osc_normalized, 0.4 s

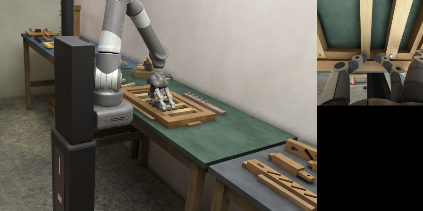R 417 103 958, 0 -6 -100, -3 -100 6, 16, tips 0 -20 175, 30 122 159, 0 19 178, -30 123 158. Base. Camera -623 -1294 1584, 57 75 -34, 81 -58 9

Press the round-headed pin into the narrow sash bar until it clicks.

[0.197, -0.006, 0.213, 0.004, -0.005, 0.059, 0.70, 0.000, 0.002, -0.004, 0.000, 0.000, 0.000, 0.000, 0.000, 0.000, 0.000, 0.000, 0.000, 0.000, 0.000, -0.001]
